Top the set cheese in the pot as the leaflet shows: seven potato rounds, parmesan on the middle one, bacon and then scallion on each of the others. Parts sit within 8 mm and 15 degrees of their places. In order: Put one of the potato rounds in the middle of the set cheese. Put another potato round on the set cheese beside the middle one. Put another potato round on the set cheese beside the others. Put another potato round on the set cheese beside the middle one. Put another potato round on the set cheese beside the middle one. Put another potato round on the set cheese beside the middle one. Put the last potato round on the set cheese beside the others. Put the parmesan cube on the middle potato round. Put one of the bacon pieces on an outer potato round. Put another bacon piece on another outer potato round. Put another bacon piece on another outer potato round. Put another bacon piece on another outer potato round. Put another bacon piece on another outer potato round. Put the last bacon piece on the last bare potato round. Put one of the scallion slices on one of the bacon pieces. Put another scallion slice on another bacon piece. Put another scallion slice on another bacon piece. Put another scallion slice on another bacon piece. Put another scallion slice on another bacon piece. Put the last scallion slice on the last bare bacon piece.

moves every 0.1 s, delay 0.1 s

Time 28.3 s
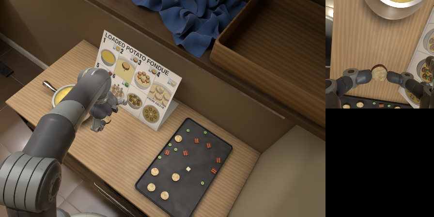C560 R456739374503600504540495591027t500473658i530600673m500523660r470601673e442630281

R448500533
R448501533
R447503534
R447504534
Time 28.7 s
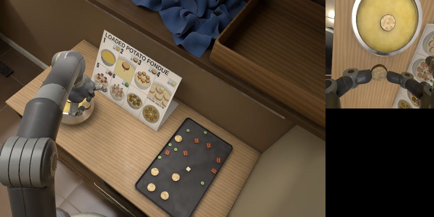C560 R435739388502600504541495591027t500473658i530600673m500523660r470601673e437637294

R452506531
R458508527501501500500
R468510521
R480511513
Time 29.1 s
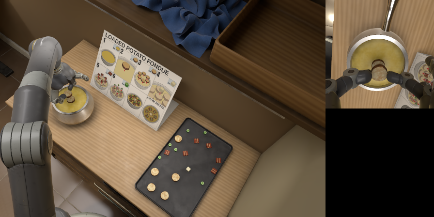C560 R411741404502600504542495591027t500473658i530600673m500523660r470601673e428647307

R491509506
hold
R500500500
hold
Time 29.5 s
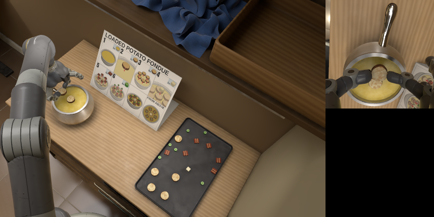C560 R405745408503600505542495591027t500473658i530600673m500523660r470601673e425651311

hold
R500505500
R500510500
R500512500
